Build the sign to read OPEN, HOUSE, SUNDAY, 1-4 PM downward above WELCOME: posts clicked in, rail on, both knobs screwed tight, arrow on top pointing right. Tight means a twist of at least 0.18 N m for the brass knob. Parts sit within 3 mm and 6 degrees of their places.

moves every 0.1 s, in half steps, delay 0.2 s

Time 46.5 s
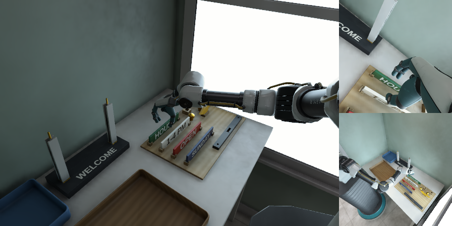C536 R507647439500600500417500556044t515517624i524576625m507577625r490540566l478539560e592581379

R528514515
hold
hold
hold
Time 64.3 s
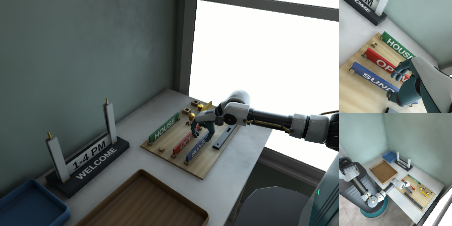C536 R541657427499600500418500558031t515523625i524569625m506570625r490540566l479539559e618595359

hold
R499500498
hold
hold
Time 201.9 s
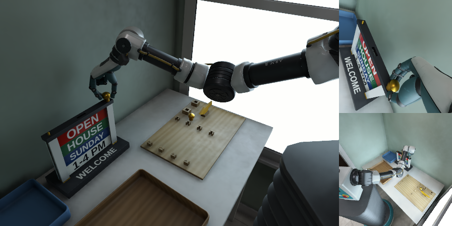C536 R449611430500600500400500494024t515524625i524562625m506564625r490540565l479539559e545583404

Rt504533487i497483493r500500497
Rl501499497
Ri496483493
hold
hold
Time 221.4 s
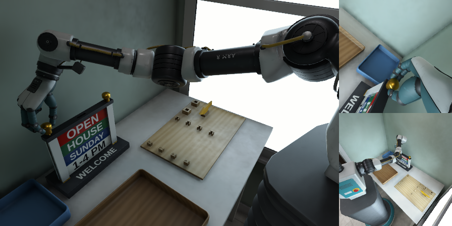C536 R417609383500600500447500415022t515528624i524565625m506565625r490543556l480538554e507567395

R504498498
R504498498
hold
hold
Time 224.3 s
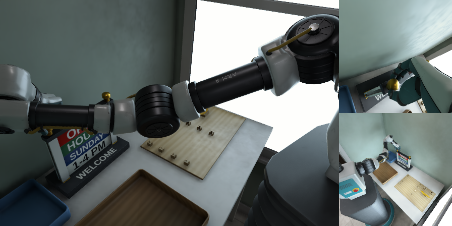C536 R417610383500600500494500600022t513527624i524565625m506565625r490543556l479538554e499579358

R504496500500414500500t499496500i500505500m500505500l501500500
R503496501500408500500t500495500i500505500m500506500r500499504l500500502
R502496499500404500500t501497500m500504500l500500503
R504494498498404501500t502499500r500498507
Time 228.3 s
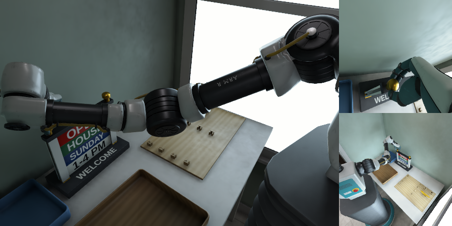C536 R417610383500600500486500599023t513526624i524565625m506564625r490541557l478541552e499578359

Rr499501499
Rt505518495i499492498m500492497
Rt503514497i499494499m500494498
R504496498499494498500t500503500i500499500m500499500r500499500
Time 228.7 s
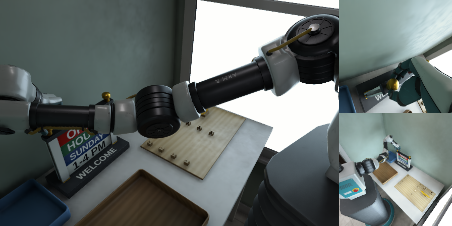C536 R418610383499600501497499600022t513527624i523565625m506564625r490542557l478541552e499577357

R504498498497480499500t500498500i500502500m500502500
R502498499497452499500t500496500i500504500m500504500
R502498499499428498500i500504500m500504500
R504496500500412500500i500502500m500503500
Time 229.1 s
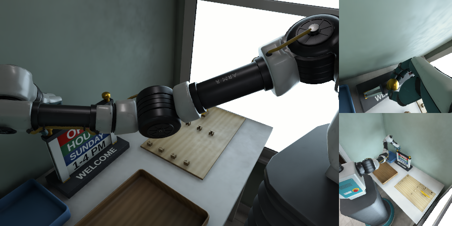C536 R417610383500600500486500599025t513525624i523566625m506565625r490542557l478541552e502582362

R504496500498398501500m500503500r500500501
R504494500498390501500r500500502l500500502
R504494498498388501500i500501500l501498502
R505494496498392501500t501500500m500501500r500500502l501498503
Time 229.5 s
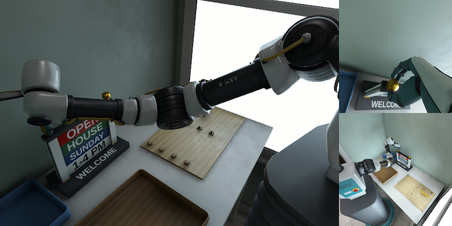C536 R417611383500600500427500568031t513523624i523569625m506570625r490542557l478541552e513586387

R504494494497402499500i500502500r500500502l500499502
R500494496497410499500t501499500r500497504
R499494498498420501500l500500502
R498494501498428501500r500498503
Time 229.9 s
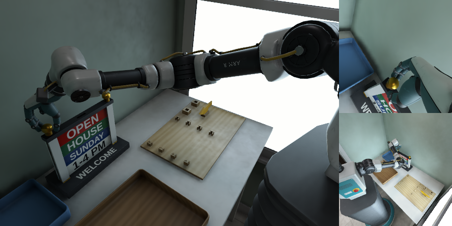C536 R418610383501600501400501497033t514523624i523570625m506571625r490542560l478540555e519569409

R499496503498432501500r500500502
R500496500498434501500l501500502
R502496499498436501500r500500502
R504496498500436500500r500501502
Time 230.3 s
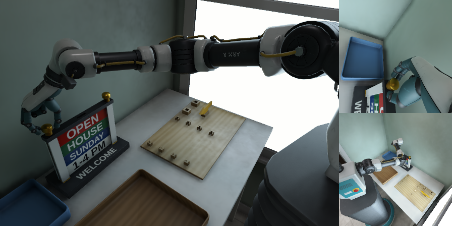C536 R418610383500600501416501446034t514522624i523571625m506571625r490539564l478539557e516566407

R503496497500444500500l500500502
R504496494500466500500
hold
hold
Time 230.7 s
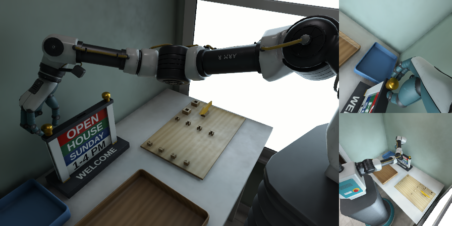C536 R417610383500600499445500416034t514522624i523571625m506571625r490540566l479539559e507568395

hold
hold
R504496500500506500500t501502500i500499500m500498500
R504496500500516500500t501505500i500496500m500495500
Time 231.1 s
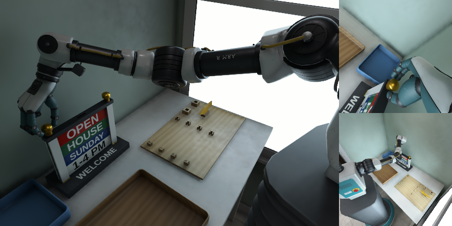C536 R417610382500600500447500415034t514522624i523571625m506571625r490540566l478539559e507568395

R504496500500536500500
R504496500501556502500t500504500i500496500m500496500
R506496500501566502500t500501500i500501500m500499500
R506496498500568500500t501516495i499493498m500493497r500500499l501500499
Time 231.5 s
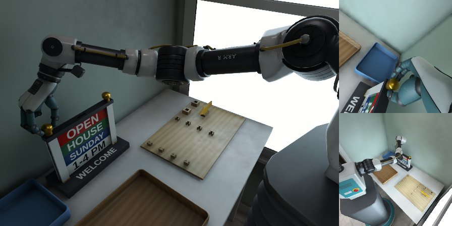C536 R417610383501600500436500423027t515526624i523568625m506567625r490540566l478539559e511568400

R503496497498568501500t504533487i498484495m499485493r500500497l501500497
R503496497498568501500t506543478i497477492m499478489
R503496497500574500500i497478492r500500497
R501498497500586500500i497477492m499478490r500500497l500500498
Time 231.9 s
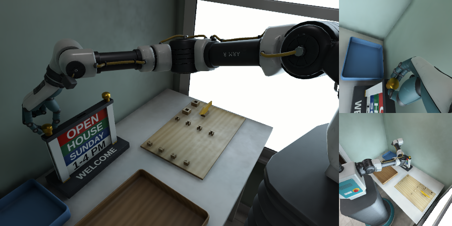C536 R418610383500600500405500468021t515530623i524566625m506565624r490540564l479539558e519565411

R501498497500596500500t505536483i497480493m499481492l500500498
R500498500500604500500t504531487i498483495m500484494r500500497l500501498
R499498498500612500500t502524491i498487496m503492497r500500497l501501498
R499498498501614497500t500518494i499491497m502496498l500501498
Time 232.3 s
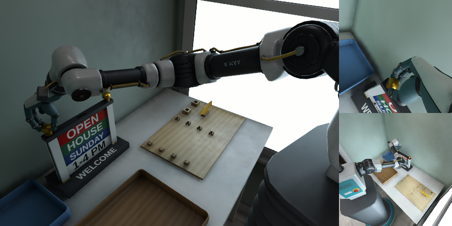C536 R418610383500600500403500523018t515531623i524566625m503562624r490540561l479540555e518577402

R499500498501610497500t500513496i499494498m502498499r500501497l500501498
R501500497501598497500t500510498i499496499m501500500l500500498
R501498497501584497500t503508498i499499500m501500500l500501498
R503498497501570497500t505509498i499498500m500499500r500501499
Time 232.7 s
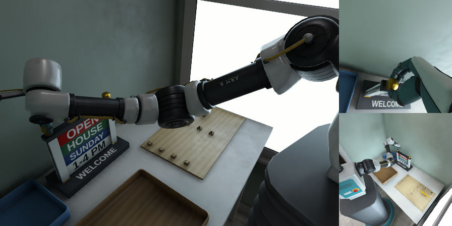C536 R418610383499600499458500591021t512528624i524565625m506563624r490540558l478541553e505585367

R503498497502540499500t506513497m500497499
Rt507517496i499495499m500495499r499502500
Rt507521494i499492498m500492498r499502500
Rt507520494r499502499
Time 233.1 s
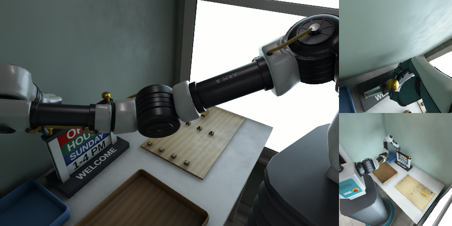C536 R418610383500600501498499600022t512528624i524565625m506564625r490541556l478542551e498577357

R502500499497498499500t504514496i499494498m500495498r500500499
R502498499497492499500t500503500i500499500m500499500r500499500
R502498499499478498500t499498500i500502500m500502500
R502500499499452498500t499497500i500504500m500504500
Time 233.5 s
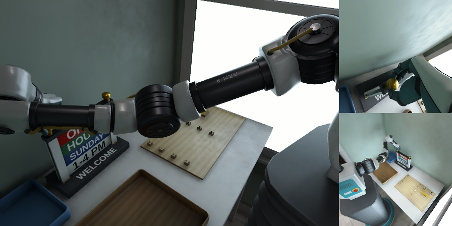C536 R418610383500600500497500600021t513528624i524565625m506564625r490543556l478542551e499578357

R502500499497428499500t500496500i500505500m500505500
R504498500498410501500i500503500
R506494500498398501500t500498500
R506494498500390500500
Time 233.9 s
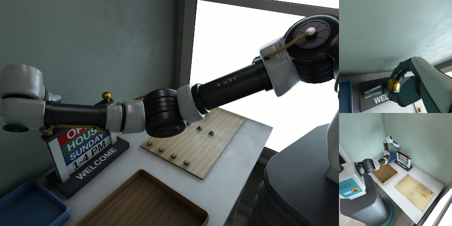C536 R417611383500600500466500594029t512524624i524569625m506567625r490542556l478542551e504584366

R503496497499386498500t501500500i500501500m500502500r500500503l500499503
R503496497497390499500t502500500r500499504
R503494497497402499500r501497505l501498506
R502494495498410501500r500499505l500499503
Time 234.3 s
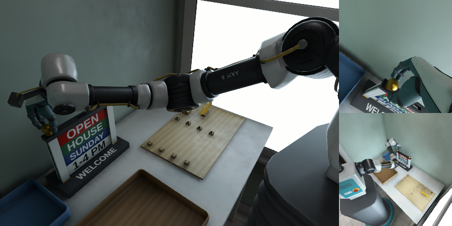C536 R418611383500600501405500532033t513522624i524570625m506570625r490542558l478541552e518578401

R500494496496418502500t501500500r500500504l500500503
R500494500497428499500r500501503l500500502
R501494502497432499500r500500502
R502496499498434501500r500500502
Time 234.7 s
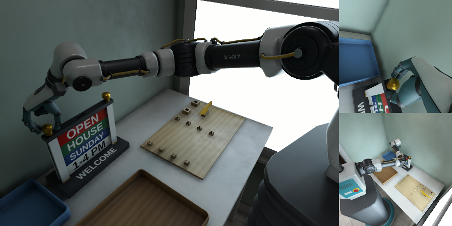C536 R418610383500600501405501469033t514522624i524571625m506571625r490540564l478540557e518565410

R502496499498436501500l501500501
R502496499500436500500
R502496495500442500500
R504498494501466502500l500499501
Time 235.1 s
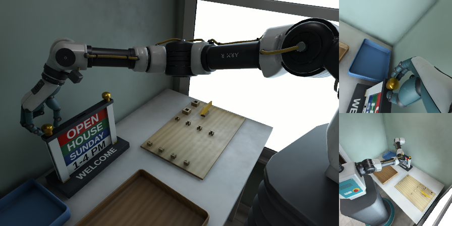C536 R417610383501600500430500428033t515522624i524571625m506571625r490540566l479540558e511568400

hold
hold
R507494501500500500500
hold
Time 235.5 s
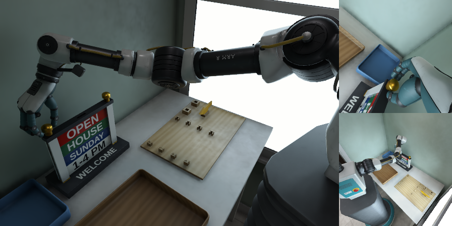C536 R417611382500600500447500415033t515522624i524571625m506571625r490540566l479539559e507568395

hold
R504496498500506500500t500505500i500496500m500495500
R504496498500516500500
R504496500502538499500t500505500i500496500m500495500
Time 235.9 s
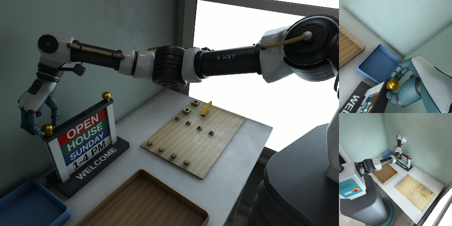C536 R417610383500600500447500415033t515522624i524571625m506571625r490540566l479539560e507568396

R504496500500558500500t501503499i500499500m500498499
R506496500501566502500t502519495i499492498m500492497r500500498l500500498
R506496498500568500500t504534486i498484495m499484493r500500497l501500497
R503496497498568501500t506540480i497479492m499480490
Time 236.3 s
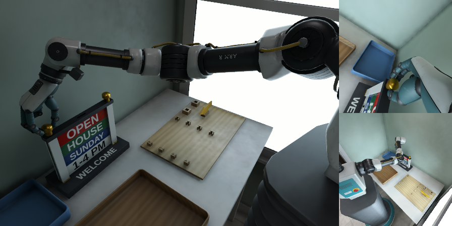C536 R417610383501600500423501436025t515527624i524567625m506566625r490540566l479539560e516566407

R503496497498568501500t506536483i497480493m499481491r500500497l501501497
R503496497500574500500t505533485m500482492r500500497
R500496496500586500500t505529488i497484495m500485494l501500498
R501496497500596500500t504523492i498487496m500488495r500500497l500500498
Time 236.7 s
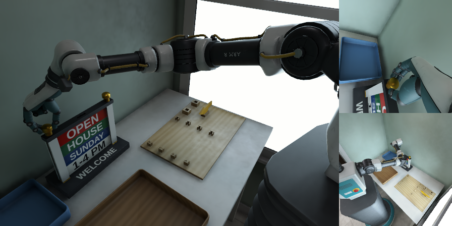C536 R418611383500600500403500475020t514531623i524566625m506565625r490540563l479539556e519565411

R499496498500604500500t504517495i498491498m499491497l500500498
R499498498502612499500t503512497i498493498m499493498r500501497l500500498
R501498497502614499500t502509498i498495499m499496499r500501497l500501498
R501498497501610497500t502508498i499497499m500498499
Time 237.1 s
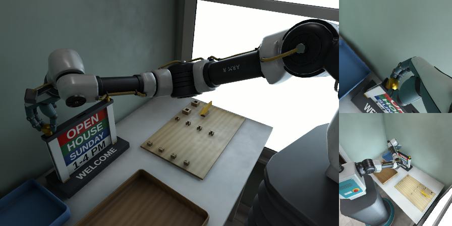C536 R418610383499600499414500551021t514528624i524565625m506564625r490540559l479540553e514586388

R501498497501598497500t502507499i500498500m500499500r499501499
R503498497501586497500r499502500l500501500
R503498497502570499500t504513497i499497499m500497499
R505498496502540499500t504511497i499497499r500501499
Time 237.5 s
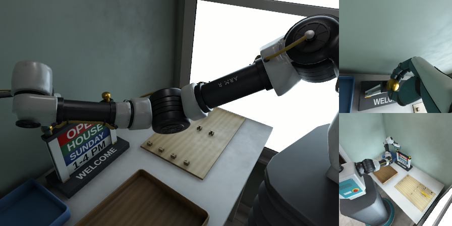C536 R417610383499600500472500596023t513526625i524565625m506564625r490541557l479541552e502582362

Rt504509498i499498499m500498499
R504498498499502498500m500497499
Rt504513497i499495499m500495498
Rt505518495i499493498m500493497
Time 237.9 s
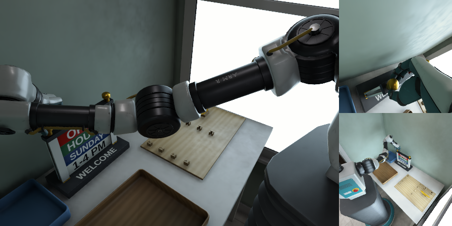C536 R417610383499600501497499600023t513527624i523565625m506564625r490543556l478541552e499577357

R504496498499498498500t503512497i500495499m500495498
R504496498499492498500t501503500i500499500m500499500
R504496498497478499500t500498500i500502500m500502500
R502498499497450499500t500496500i500504500m500504500
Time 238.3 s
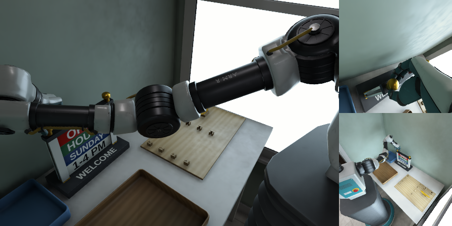C536 R418610383500600501495499600023t514527624i524565625m506564625r490543556l478541552e499578357

R504498498499426498500t500496500i500505500m500505500
R504496500500408500500i500503500
R504496500498396501500
R506496498498388501500m500502500r500499502l500499502
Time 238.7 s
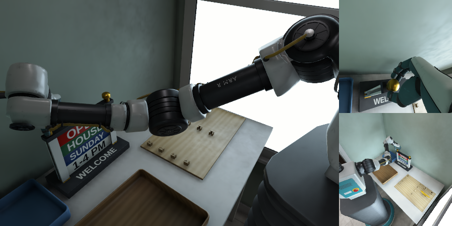C536 R417611383500600500449500586032t514523624i523570625m506569625r490543556l478541552e507587372

R505494496499386498500r500500503l500500502
R505494496499392498500t501500500i500501500r500499504l500500503
R502494495497402499500l500499503
R500494496496410500500r500497504l500499503
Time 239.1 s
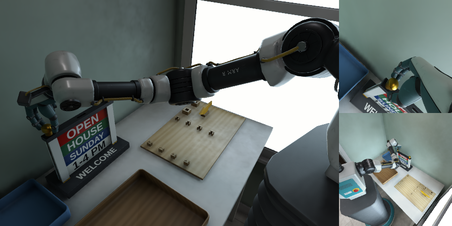C536 R418611383501600501402500522033t514522625i523570625m506571625r490542559l478541554e518578401

R499494498496420502500r500498504
R501494502498430501500l501500502
R501496502498432501500r500500502
R500496500498432501500r500500502l501500502
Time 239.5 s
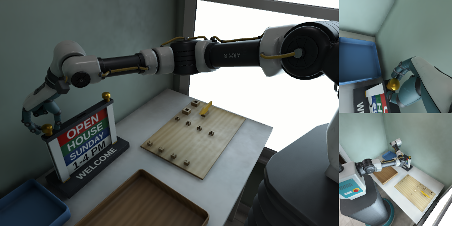C536 R418610383500600501407501462034t514522625i523571625m506571625r490539564l478540557e519565410

R502496499500436500500
R504496498500436500500r500501501
R505496496500446500500l500499501
R504496494500468500500
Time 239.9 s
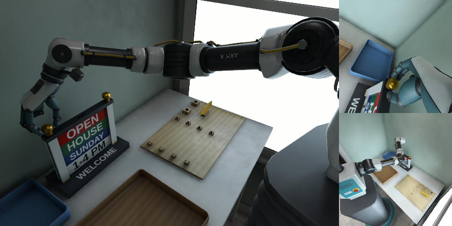C536 R417610383500600500431500428034t514522625i523571625m506571625r490539566l479540559e513567404

hold
hold
hold
hold
